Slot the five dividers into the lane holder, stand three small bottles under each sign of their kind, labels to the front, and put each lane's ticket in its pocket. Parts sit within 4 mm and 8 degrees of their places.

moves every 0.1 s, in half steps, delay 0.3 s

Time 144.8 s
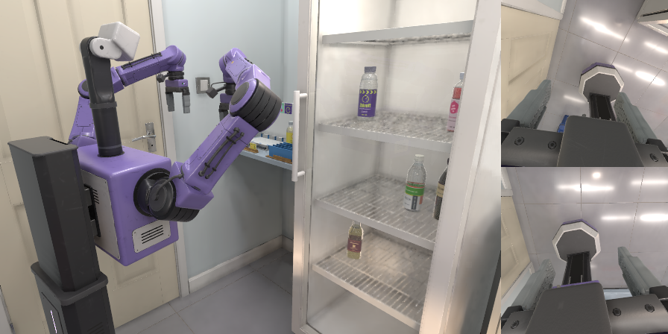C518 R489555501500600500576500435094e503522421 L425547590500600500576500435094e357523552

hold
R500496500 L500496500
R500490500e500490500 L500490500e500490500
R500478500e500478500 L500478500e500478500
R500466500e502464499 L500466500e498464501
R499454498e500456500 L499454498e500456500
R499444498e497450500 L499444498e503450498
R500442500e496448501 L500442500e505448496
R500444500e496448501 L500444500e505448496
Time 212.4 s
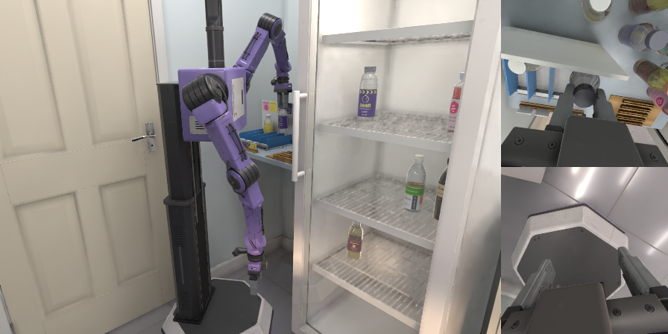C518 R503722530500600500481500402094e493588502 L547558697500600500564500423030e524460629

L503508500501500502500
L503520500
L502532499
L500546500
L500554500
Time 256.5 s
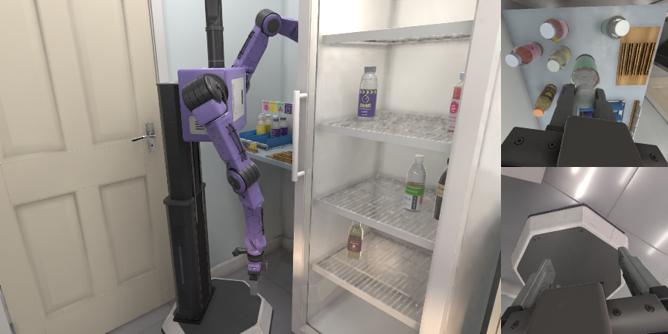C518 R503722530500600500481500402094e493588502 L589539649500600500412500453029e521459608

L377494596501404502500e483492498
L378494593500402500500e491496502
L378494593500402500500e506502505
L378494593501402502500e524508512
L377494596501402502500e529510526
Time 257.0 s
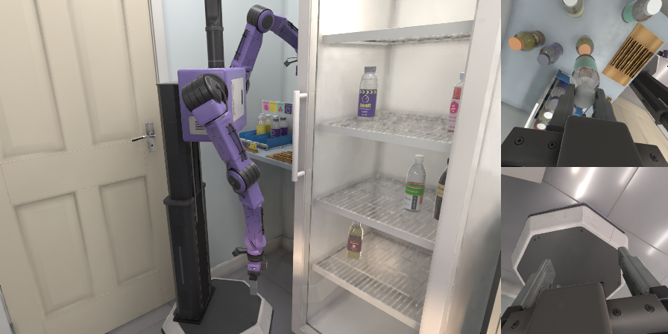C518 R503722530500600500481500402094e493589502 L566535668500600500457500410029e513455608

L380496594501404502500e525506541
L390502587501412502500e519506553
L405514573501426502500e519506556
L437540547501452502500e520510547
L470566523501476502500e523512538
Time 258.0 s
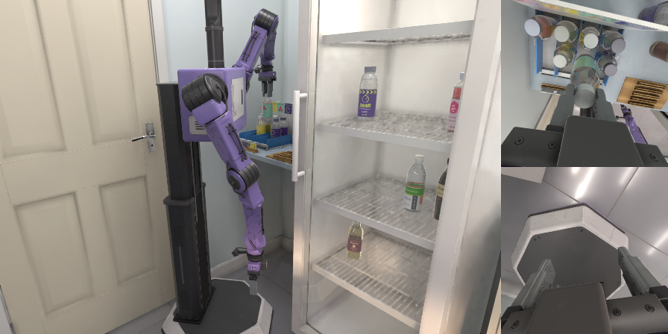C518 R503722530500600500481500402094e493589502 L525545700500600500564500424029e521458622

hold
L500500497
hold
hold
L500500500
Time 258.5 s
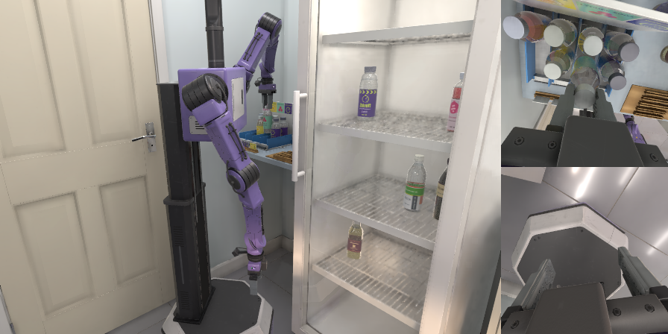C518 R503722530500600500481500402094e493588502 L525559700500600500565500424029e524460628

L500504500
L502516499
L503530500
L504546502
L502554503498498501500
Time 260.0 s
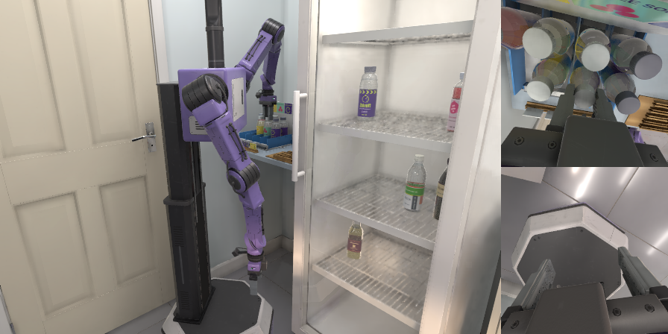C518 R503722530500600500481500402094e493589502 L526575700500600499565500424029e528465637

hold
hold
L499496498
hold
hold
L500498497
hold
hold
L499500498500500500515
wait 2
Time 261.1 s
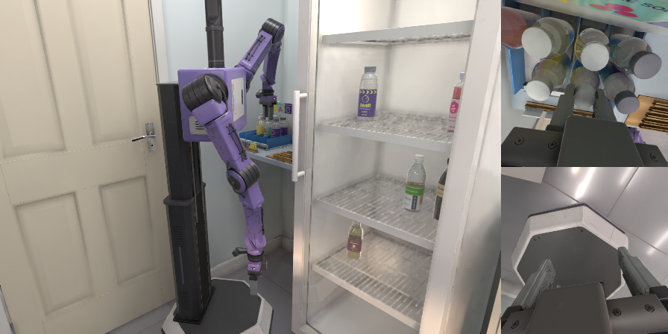C518 R503722530500600500481500402094e493589502 L526575700500600499565500424029e528465637

hold
L502486499500500500506
L504464499
L529450489500490500500
L567450473500476500500
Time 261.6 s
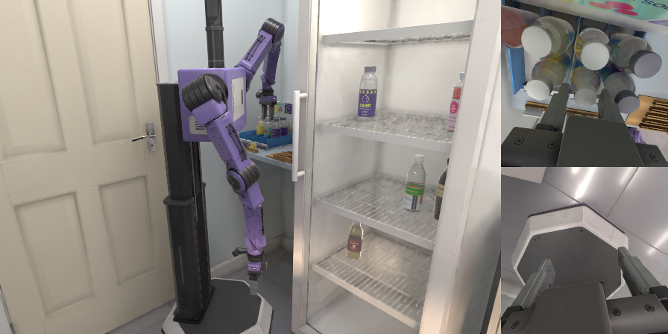C518 R503722530500600500481500402094e493589502 L526575700500600499565500424050e528465637

L605466457500462500500e533512431
L629486449500454500500e543526433
L639502449500450500500e545534444
L641508455500450500500e545538459
L641508472499450498500e544542479
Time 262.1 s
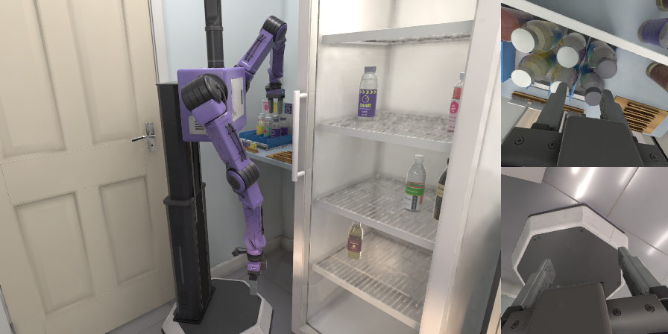C518 R503722530500600500481500402094e493589502 L539565695500600500577500436050e530464627

L638510495499450498500e546548505
L618512512500456497500e542548523
L587518520500468497500e531540529
L550516517500482497500e521528524
L521510512
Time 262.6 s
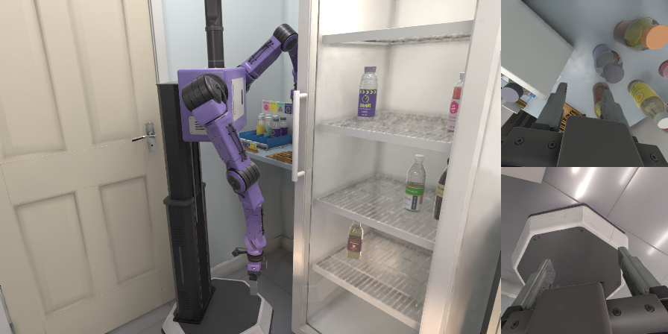C518 R503722530500600500481500402094e493589502 L568567688499600500594501467050e541474619

hold
hold
hold
hold
hold
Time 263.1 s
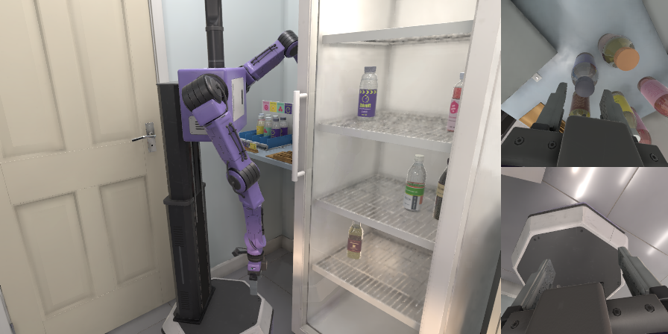C518 R503722530500600500481500402094e493589502 L580569691500600500598500482050e545480623

hold
hold
L498500501
hold
L501500502
hold
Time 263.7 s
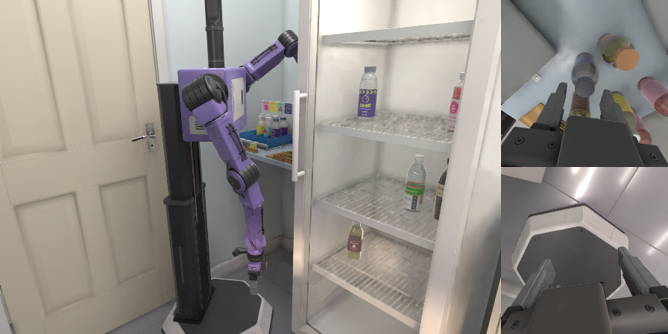C518 R503722530500600500481500402094e493589502 L580569691500600500598500481050e545479623

hold
L499514498
L499530498
L500540500
L502536499
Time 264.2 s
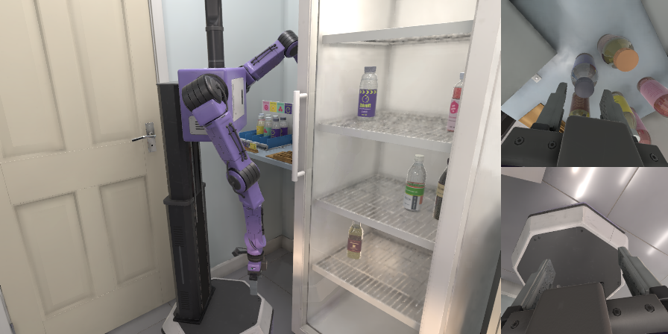C518 R503722530500600500481500402094e493589502 L581570691500600500598500481050e545480623

L502522499
L499510498500500500460
L500502500500498500460
L500500500500498500460
L500498500500500500490
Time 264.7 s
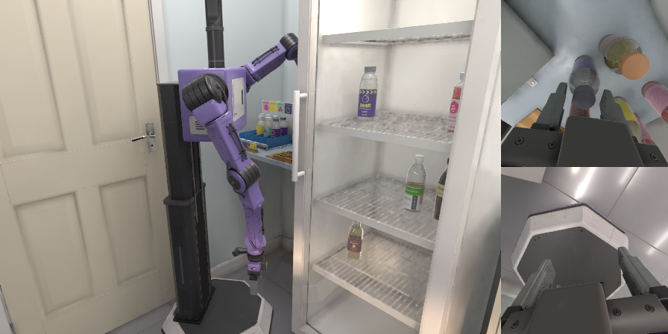C518 R503722530500600500481500402094e493589502 L581577691500600500598500481050e547482624

L499496498500502500490
L484482489500506500490
L465466476500512500500
L434446455500524500500e461446447
L405434436500534500500e444434427
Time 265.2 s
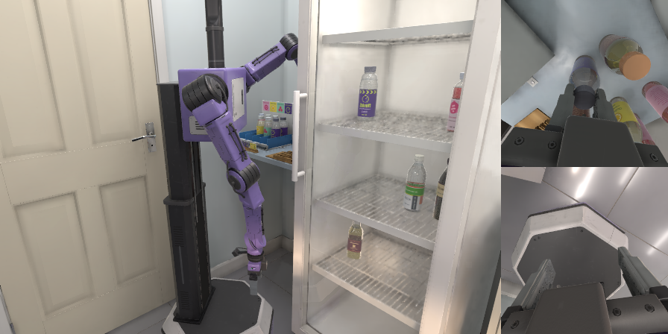C518 R503722530500600500481500402094e493589502 L580577691500600500598500481030e547482624

L388430424500540500500e427430415
L380430419498542501500e416434413
L377432429498544501500e406444418
L374430444498546501500e401452427
L372430478498548501500e408458454
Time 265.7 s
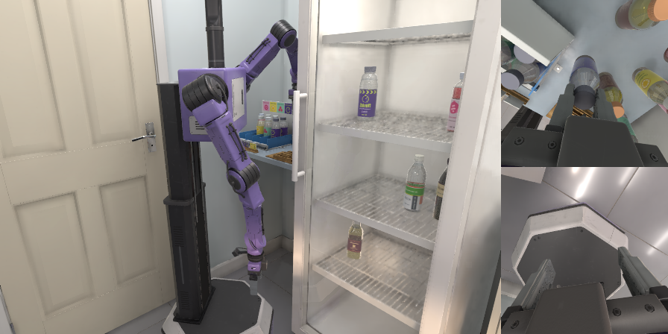C518 R503722530500600500481500402094e493589502 L563564679501600501591500460030e537470612

L372430513500546503500
L387446542500542503500
L409470552500534500500e477480532
L445514543500522500500e515498536
L475552523e533506535
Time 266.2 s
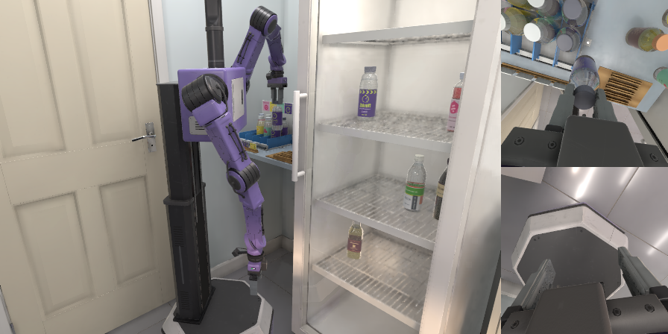C518 R503722530500600500481500402094e493589502 L534548672500600500571500430030e516459598

L494568505e533508535
L499562498e527506533
L497538500e516504521
L497516500
hold
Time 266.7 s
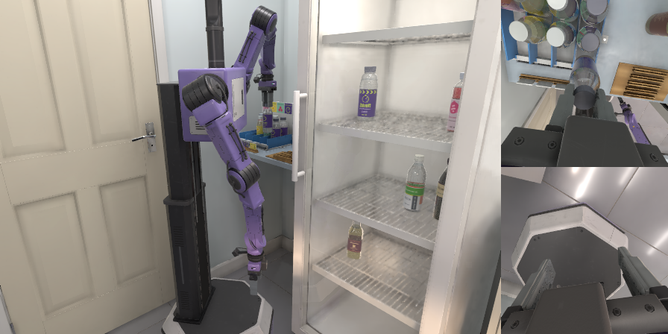C518 R503722530500600500481500402094e493589502 L525556679500600500561500421030e517457606

hold
hold
hold
L502502503
L504506505500498500500
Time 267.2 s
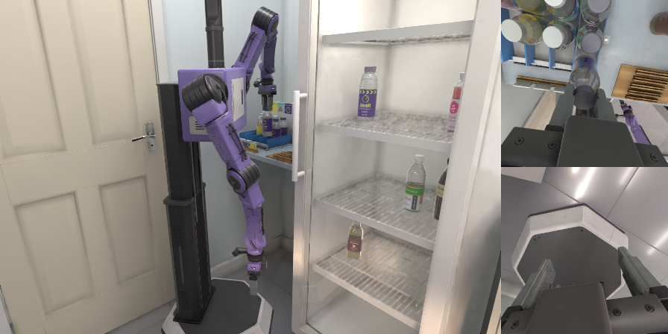C518 R503722530500600500481500402094e494589501 L524559679500600500561500421030e519458609

L504520505
L502532503
L504548502
L504554502
L501552502
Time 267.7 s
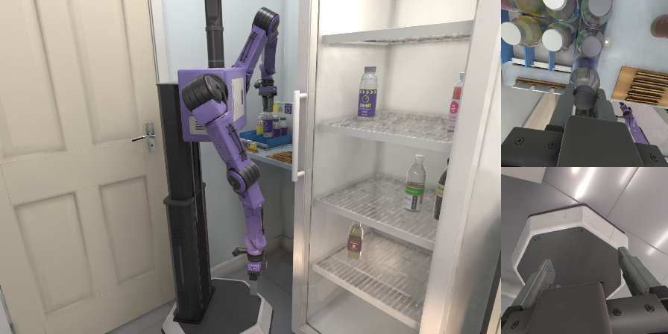C518 R503722530500600500481500402094e494589501 L525562679500600500562500422030e520458610

L500542500
L500530500
L499520498
hold
hold
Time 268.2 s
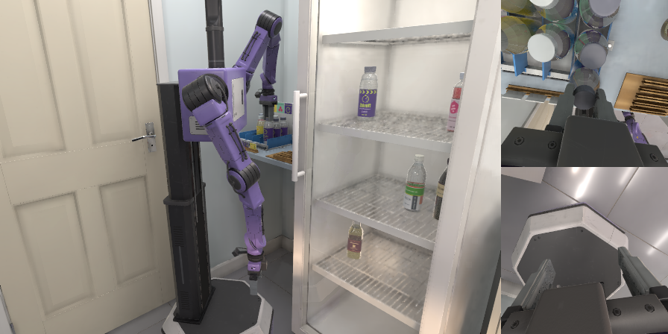C518 R503722530500600500481500402094e494589501 L526573680500600500562500422030e523459619

hold
hold
hold
L500498497
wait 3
L500500500500500500514
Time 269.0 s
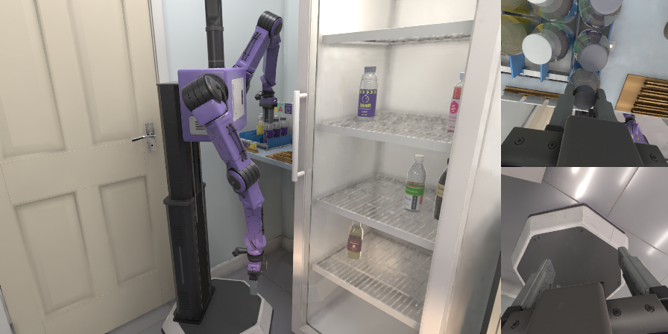C518 R503722530500600500481500402094e494589501 L526575680500600500562500422030e524460621

hold
hold
hold
L500496500500500500506
L500476497e498498477
L507456492e491496454
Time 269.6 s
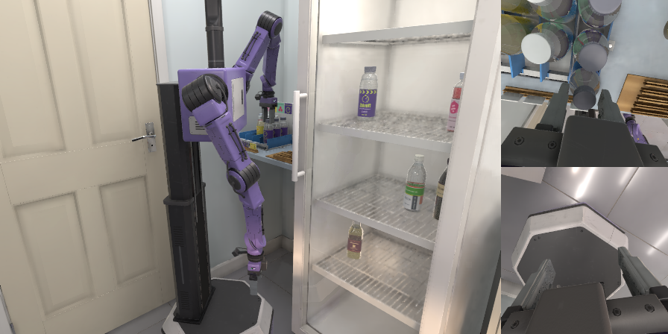C518 R503722530500600500481500402094e494589501 L526575680500600500562500422044e524460621

L531450467500506500500e487496430
L562458439500512500500e486500414
L588478414500516500500e488506410
L602496402500518500500e490514416
L607506396500520500500e491516427
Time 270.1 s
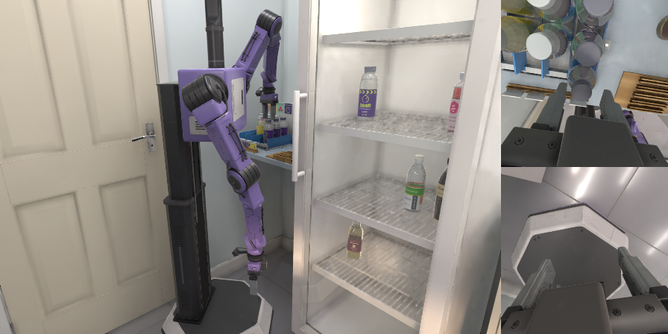C518 R503722530500600500481500402094e494589501 L526570679500600500562500422050e523459614

L607508393497522500500e481504454
L607508393497522500500e477494482
L608506394497520500500e479486508
L610506393499520498500e492488519
L610506393498520497500e505494524
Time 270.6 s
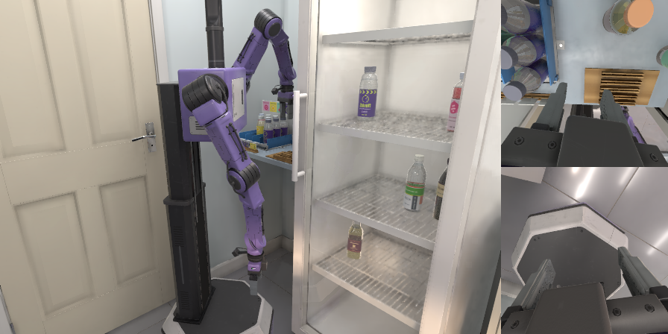C518 R503722530500600500481500402094e493588502 L550567656499600501549501413050e520462596

L608506394498520497500e520504517
L603506401498520497500e530512513
L582504419497516500500e529514506
L559504441497510500500
L532502469499506498500
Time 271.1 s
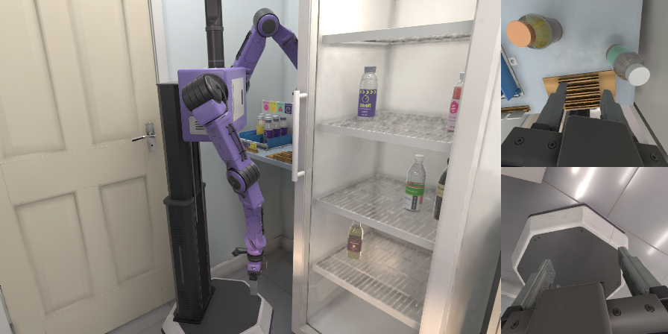C518 R503722530500600500481500402094e493589502 L574569632499600501534501406050e519461597

hold
L503498498
hold
hold
hold
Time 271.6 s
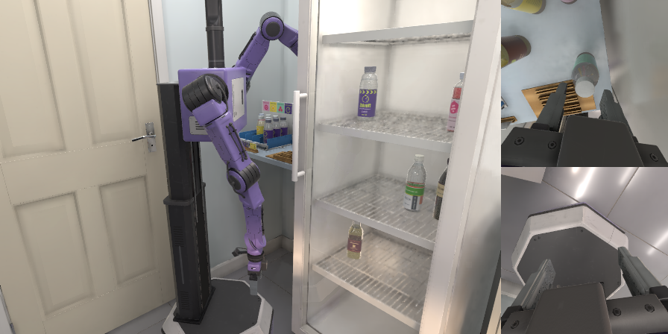C518 R503722530500600500481500402094e493589502 L587570620499600501527501404050e524464597

hold
L500516500
L499530498
L499540498
L499536498
L500524500
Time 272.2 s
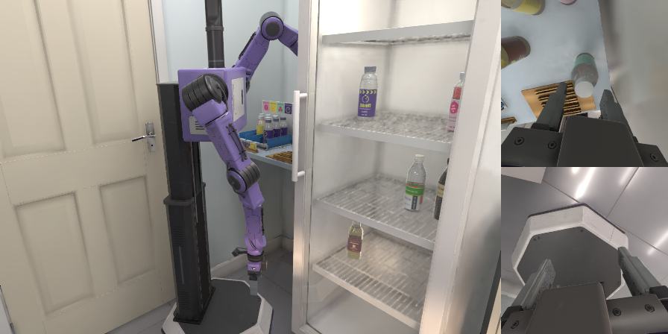C518 R503722530500600500481500402094e493589502 L587570620500600500526500404050e524464597

L498510501500500500460
L498500501500500500460
L498498501500500500467
L500498500
L498496501
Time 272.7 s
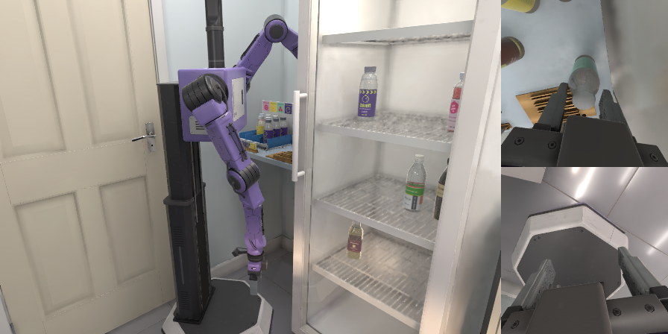C518 R503722530500600500481500402094e493589502 L587577620500600500526500404033e528466598

L488480514500496500500
L475462533500494500500
L452442566499490498500
L434428592499486498500
L420422607500484500500e436458528
L416422612501484502500e436466525
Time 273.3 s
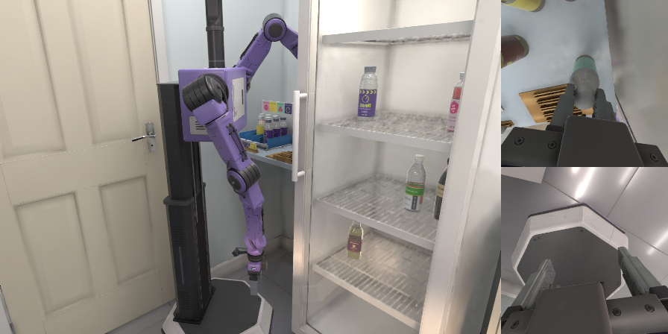C518 R503722530500600500481500402094e493589502 L585574623500600500528500404029e526464599

L416424612501484502500e438470524
L412426610500484500500e439474525
L407426606500482500500e452484506
L402424603501482502500e466494485
L396422595501482502500e489504466
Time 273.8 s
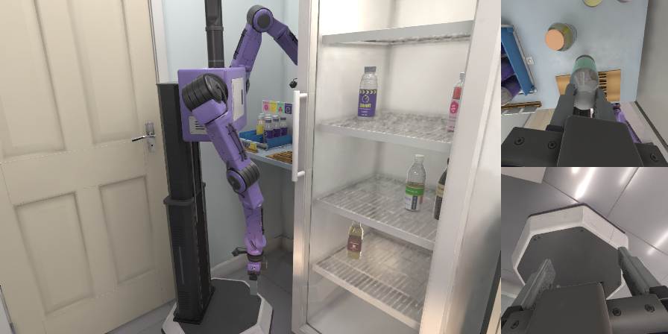C518 R503722530500600500481500402094e493589502 L568557646500600500539500408029e511455606

L391422588503484500500e510512460
L389424582503484500500e528516464
L386424582503484500500e542518479
L385424580501482502500e554518499
L388428578501484502500e560518520
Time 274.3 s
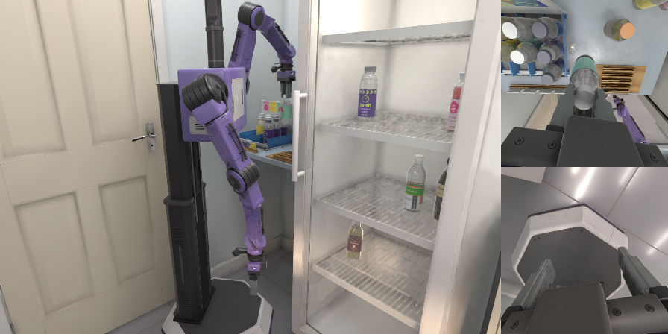C518 R503722530500600500481500402094e493588502 L545540669500600499552499414029e505453603

L405452566501486502500e560518530
L427482549504490502500e546514535
L459528528e534510529
L482566513501498502500e528510524
L497594502e529512526
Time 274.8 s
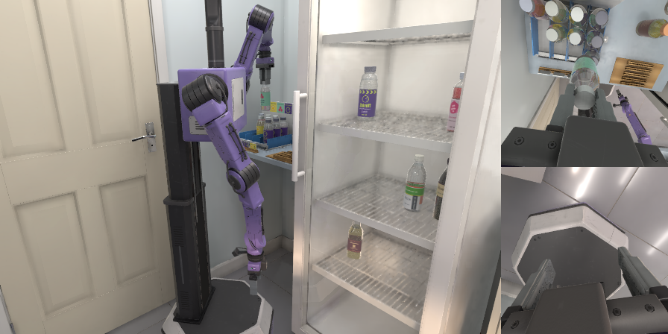C518 R503722530500600500481500402094e493589502 L520525687501600499562498422029e515457604

L500604500e529512529
L500606500e528512534
L499602498e526512538
L499588498
L499568498
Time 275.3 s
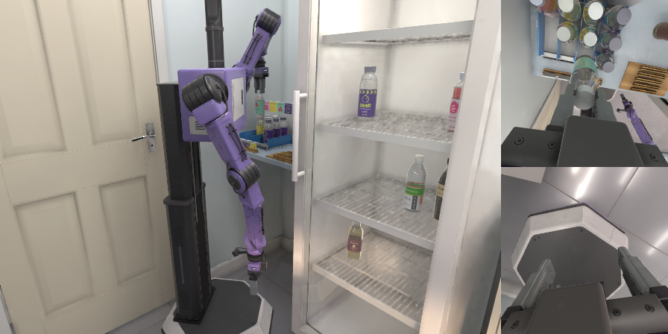C518 R503722530500600500481500402094e493589502 L515537691500600500564500423029e522459611

L499540498
hold
hold
hold
hold
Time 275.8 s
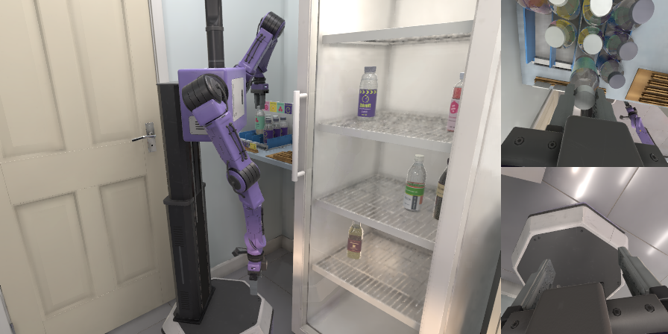C518 R503722530500600500481500402094e493589502 L515559691500600500564500423029e527461619

hold
L504502502
L505506504500498500500
L505518504
L504532502
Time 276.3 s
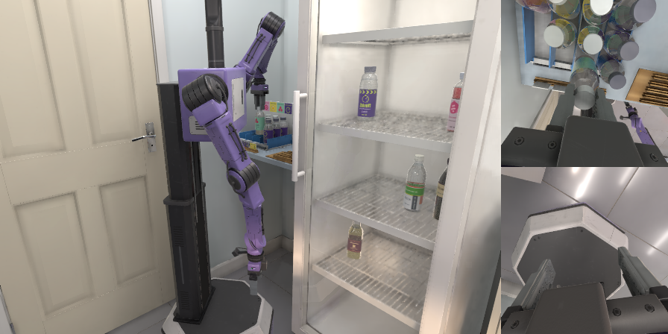C518 R503722530500600500481500402094e493589502 L514559690500600500564500423029e527461619

L503548500
L502554503e516514535
L501552502
L501544502
L502530499
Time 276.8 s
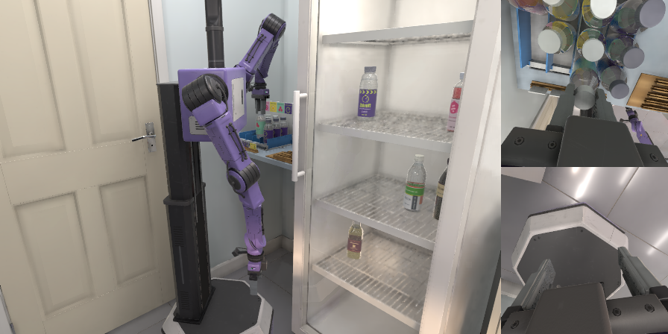C518 R503722530500600500481500402094e493589502 L516567691500600500565500424029e528462623

L499518498
L499508498
hold
hold
L500500500500500500515
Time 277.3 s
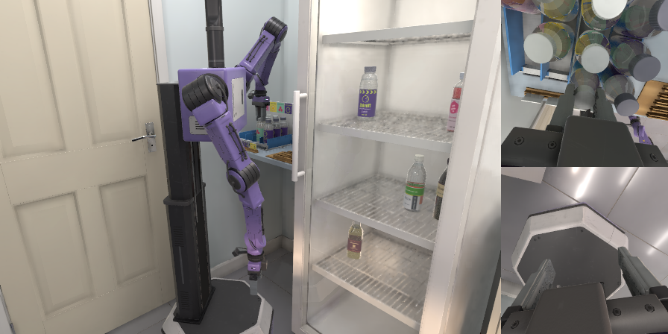C518 R503722530500600500481500402094e493588502 L516575692500600500565500424029e530465630

hold
hold
hold
L499496498500500500506
L500478497
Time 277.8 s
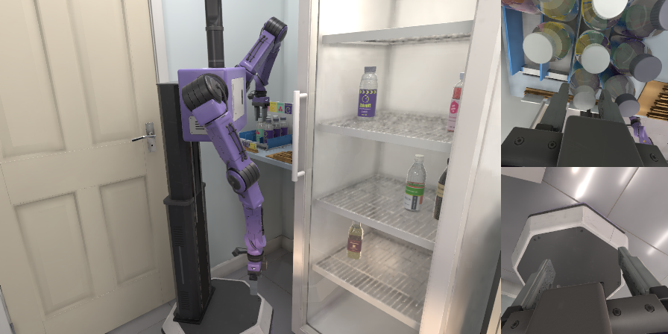C518 R503722530500600500481500402094e493588502 L516575692500600500565500424044e530465630

L508458497500504500500
L539450486500516500500
L575458474500530500500e501496437
L609476462500544500500e508504437
L628494457500552500500e511510447
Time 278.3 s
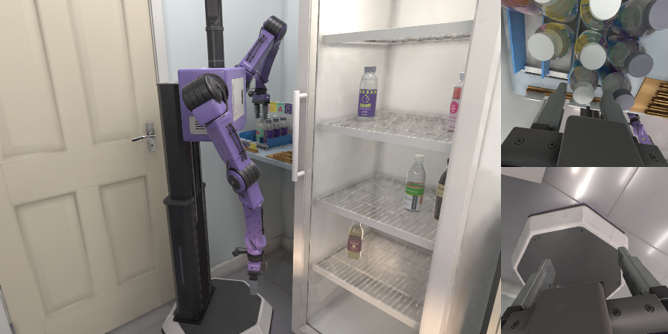C518 R503722530500600500481500402094e493588502 L517571691500600500564500423050e529464628

L637504453500556500500e512512459
L637506453500556500500e513514468
L637506453499556498500e518516477
L639506452499556498500e519518486
L641506452499556498500e524522492
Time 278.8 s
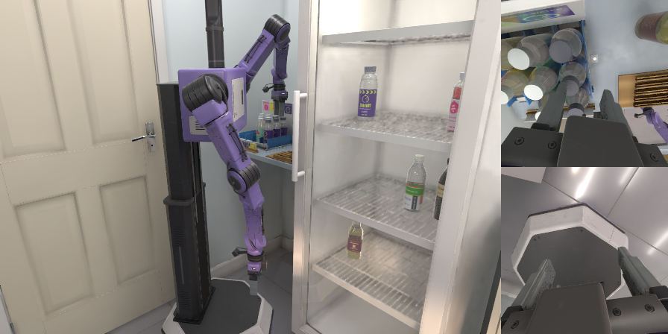C518 R503722530500600500481500402094e494589501 L543567682499600500531501405050e531465614

L641506452499556498500e528526497
L640506453499558498500e531530502
L637506453499558498500e533534508
L634506455499554498500e535536514
L623506458499550498500e536538515
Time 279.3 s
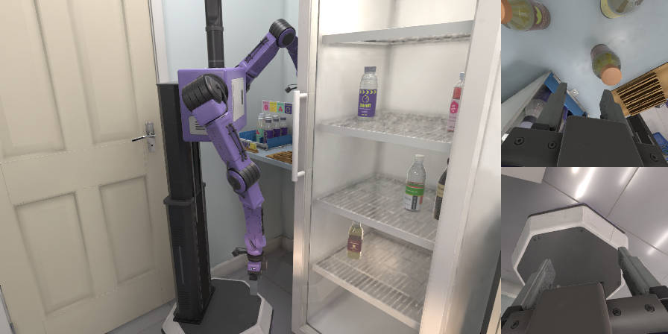C518 R503722530500600500481500402094e494589502 L575568671499600500487500401050e536470610

L598506467499540498500e529534516
L569504479500528497500e521526512
L537502490500514497500
hold
L502498499499502498500
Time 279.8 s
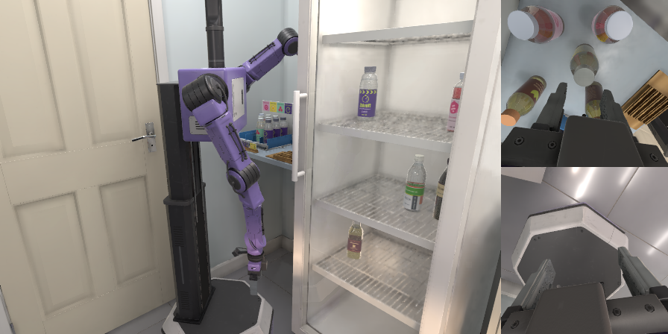C518 R503722530500600500481500402094e493588502 L602570662499600500450499413050e544478612

hold
L500500500
hold
hold
hold
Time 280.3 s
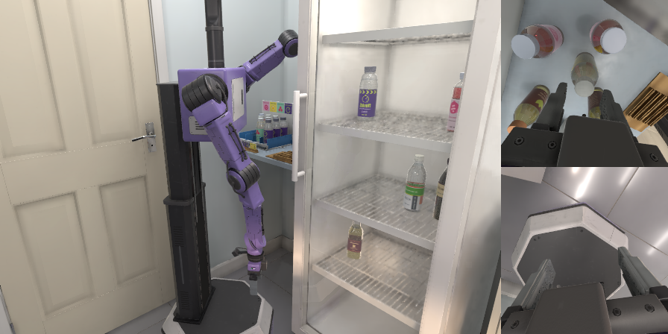C518 R503722530500600500481500402094e493589502 L605569661500600500446500416050e545480614

L500500500
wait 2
L500516500
L500530500
L498540501
L500536500
L498524501
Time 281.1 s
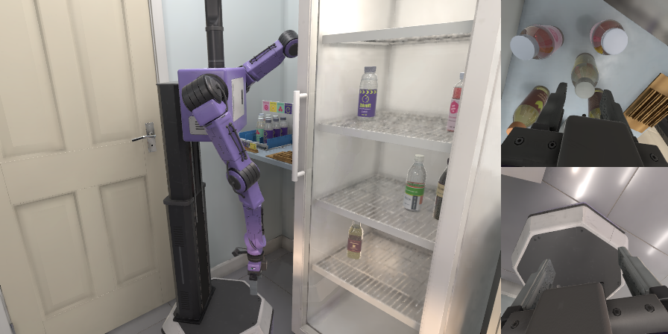C518 R503722530500600500481500402094e493589502 L605571661500600500446500416050e546480614

L500510500500500500460
L500500500500500500460
L500498500500500500461
hold
L500494500
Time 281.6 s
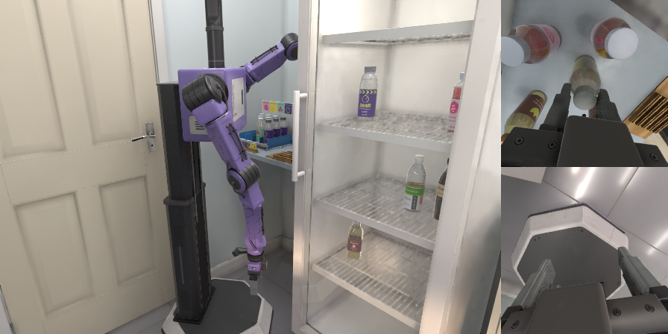C518 R503722530500600500481500402094e493589502 L605577661500600500446500416030e548483615

L499474498
L499444498e484478489
L499404498e472464489
L499372498e464454492
L499354498e459450498
L498356501e460454503
